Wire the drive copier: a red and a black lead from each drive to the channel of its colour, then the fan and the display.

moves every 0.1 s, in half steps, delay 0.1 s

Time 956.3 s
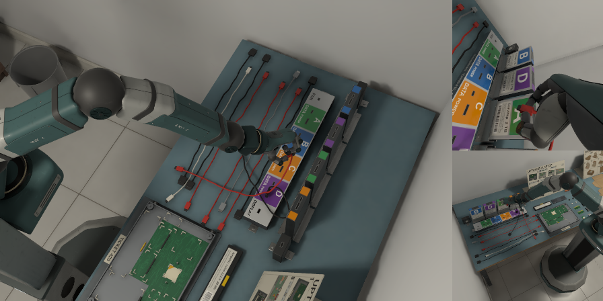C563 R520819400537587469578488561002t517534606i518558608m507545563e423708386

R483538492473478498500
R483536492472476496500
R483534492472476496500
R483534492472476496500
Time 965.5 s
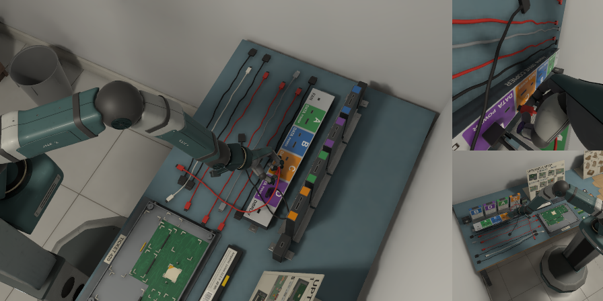C563 R515842401563563454546517587002t516534606i518559608m507545566e428725391

R533502567517500485500
R523512552514500489500i501494497m500501499
R515518535509500492500t501506497
R507514519t501505498m500501499
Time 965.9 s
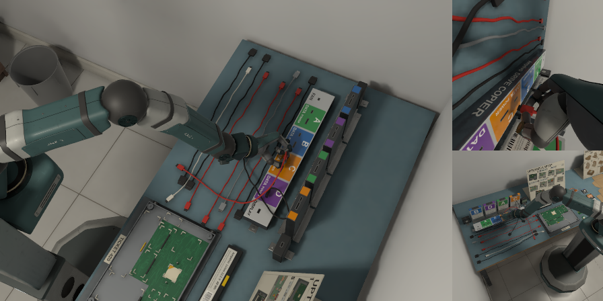C563 R521843412568561460548504588002t517534606i518559608m507545563e429733395

R503506508502500499500i501495498
hold
hold
R501500502502500503500t501506498i501494497
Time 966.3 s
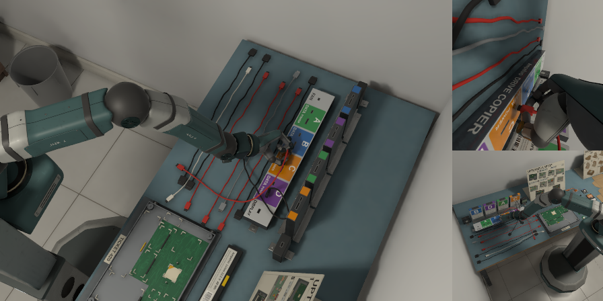C563 R522845414569561461548502588002t517535606i518559608m507545562e429734396

R501502502503502505500t501508496i501492495m500499501
R501502502
R500504500i502491495
hold
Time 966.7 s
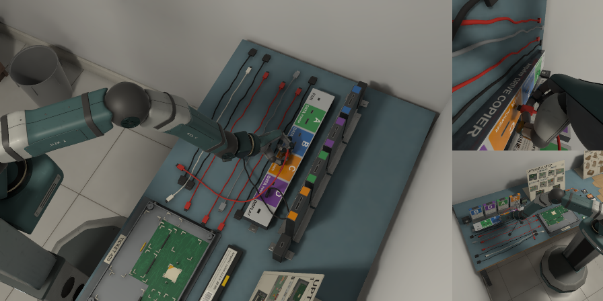C563 R522845414567563461549502587001t517535606i518559608m507545563e429734396

R500504500
R499506498
R499506498
R499506498t502510496i502490495m500501499
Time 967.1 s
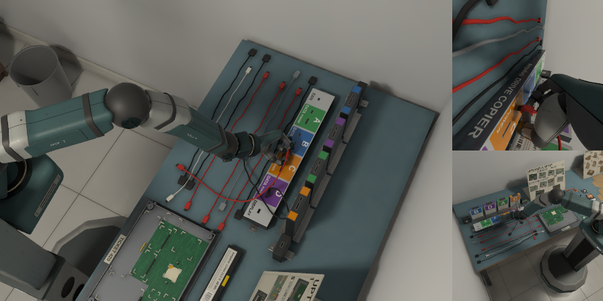C563 R522846414567563461549502587001t517535606i519559608m507545563e429735396

Rt502512495i502488494
Rt503513494i502487493
Rt503515492i502485491
Rt504519489i503481488
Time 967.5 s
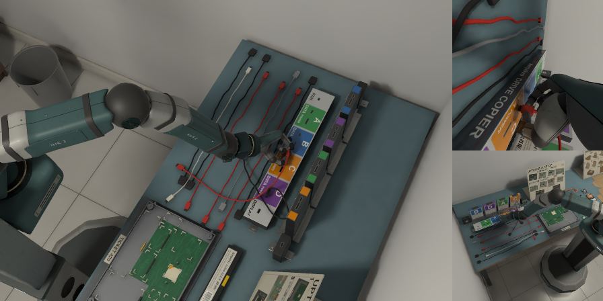C563 R522846414567563461549502587001t516535606i519559608m507545562e429735396

R499506498503502501500t504522486i504478484
R498508497506504499500t505523485
R497512495505504497500
R497514495505502497500
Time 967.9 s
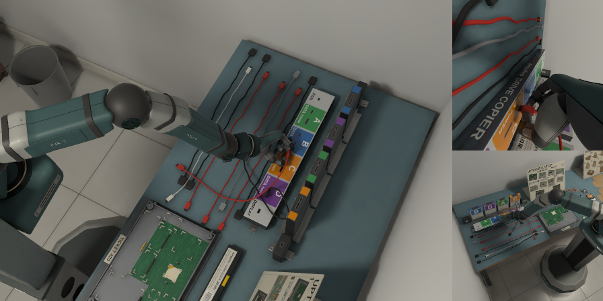C563 R522846414567564462550499587001t516536606i518559608m507545562e429736396

R495512496
hold
hold
R495514496501500502500
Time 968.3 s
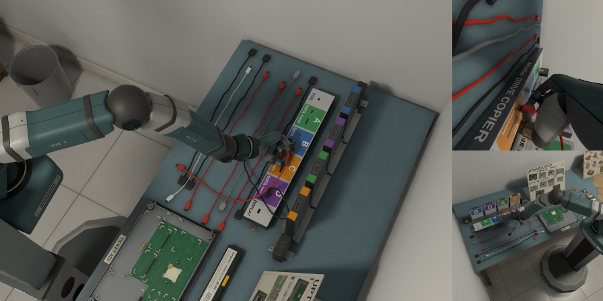C563 R522847414568563463551496586001t515536605i518559608m507545562e429736396

hold
hold
R496514498500500500500
hold
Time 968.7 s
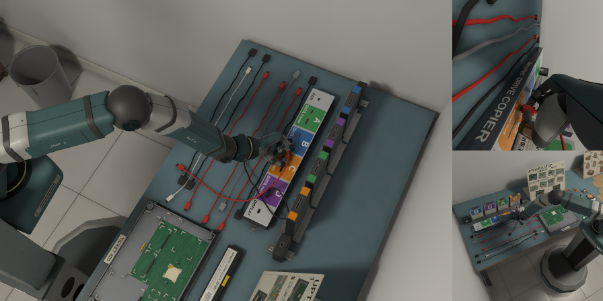C563 R522847413568564463551496586001t515536605i518559608m507545562e429737395

hold
R496514498
R496516498
hold
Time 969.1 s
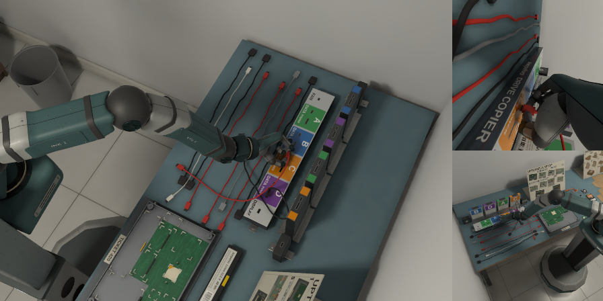C563 R522847413568563463551495586001t515536605i518559608m507545562e429737395

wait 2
R496516498
R497514499
R497510499t505517490i504482489
R498506501500500500500t502506497i501493497
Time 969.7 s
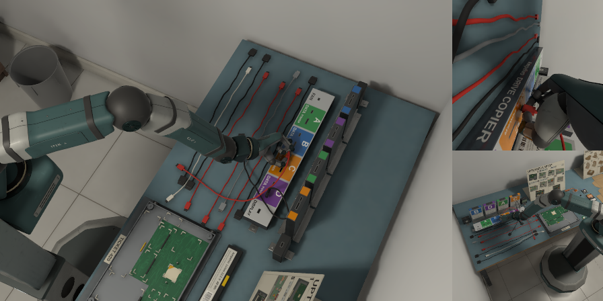C563 R522847413568563463551495586001t515536605i518558608m507545562e429737395

R498502501t500499500i500501500
Rt500497501i500503500
R499502498t500495501i500504500
hold
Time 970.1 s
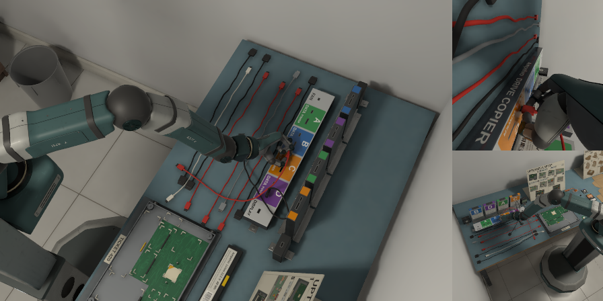C563 R522847414568563463551495586004t515534606i518561608m507545562e429737396

Rt500498499
Ri500502500m500499503
Rt501500500m500498507
Rt502499501m500498507
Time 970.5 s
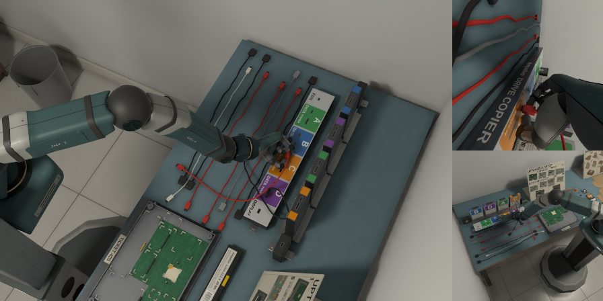C563 R522847413568563463551495586008t515531605i518563608m507545564e429737395

Rm500499507
Rm499500506
Rm499501506
Rm499501505
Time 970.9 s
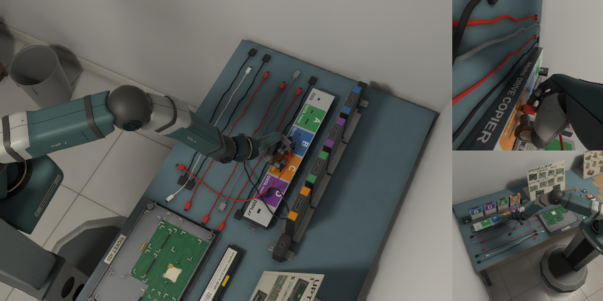C563 R522847413568563463551495586008t517530606i518564608m506543572e429737395

Rm500501504
R498498501t500494500i499505500
R492490505
R486482509500498500500
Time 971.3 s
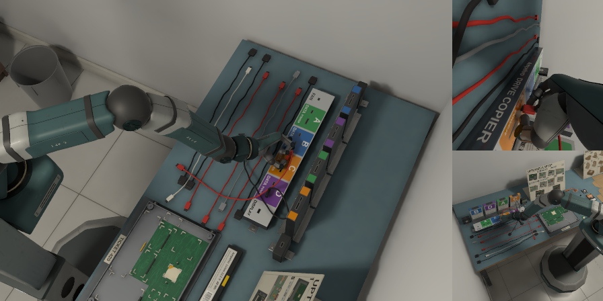C563 R521847414568563463551495586013t517527606i518567608m506544577e429736396

R485480510m500500499
R485480510m500500498
R484482508502498499500
R487484506m500499498
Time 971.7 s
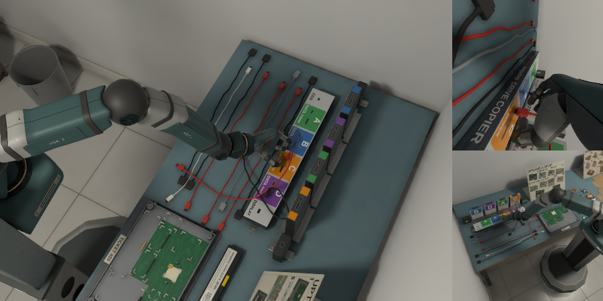C563 R518842416569563464550495586018t517524606i517569608m506544576e428730397

R492490503
hold
hold
hold
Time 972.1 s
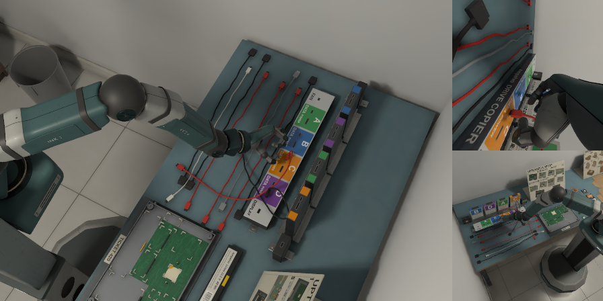C563 R517841416569563465550494587017t517524606i517569608m506543574e427729397

hold
Ri500501501
Rt500496507i498506508
Rt501485516i497519516
Rt500472517i498530515
Rt500469510i500526508
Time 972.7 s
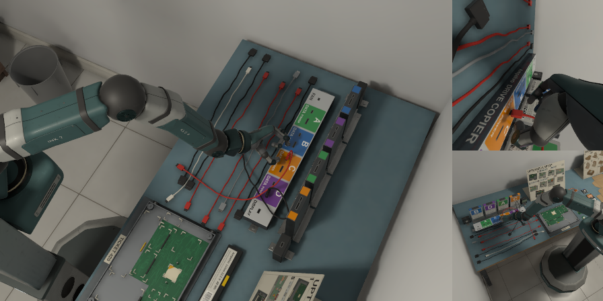C563 R517841416569563465550494587040t518511621i514589624m506543574e427729397

Rt498479502
Rt498490499i501506499
Rt498496499
Ri500503499
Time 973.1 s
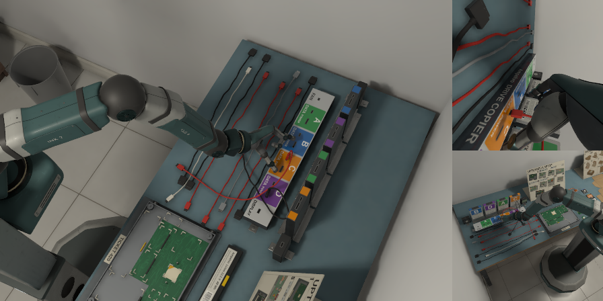C563 R517841416569563465550494587069t516489623i515604624m506543574e427729397

hold
Rt500503501i500495501
Rt500511501i500489502
Rt500511501i500487501
Rt500513500i500487500
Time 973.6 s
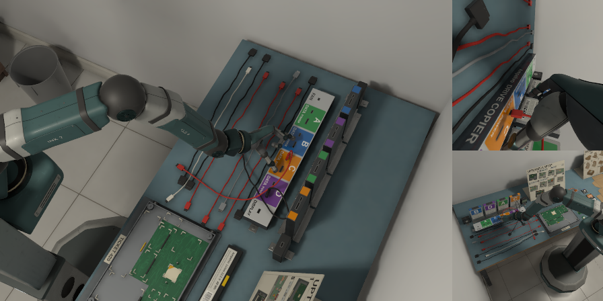C563 R517841416569563465550494587060t515495625i515597625m506543574e427729397

Rt500510500i500489500
Rt500512500i500488500
Rt500513500i500487500
Rt500512500i500488500
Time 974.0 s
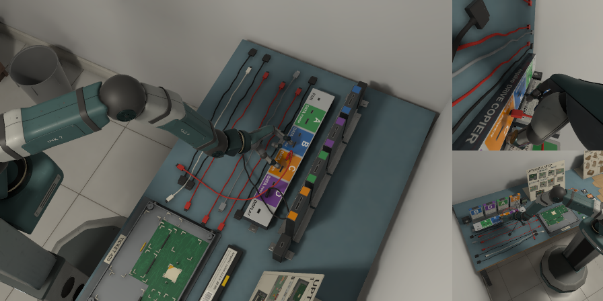C563 R517841416569563465550494587039t515508625i515582625m506543574e427729397

Rt500510500i500488500
Rt500509500i500490500
Rt500509500i500495500
Rt500500499i500497499
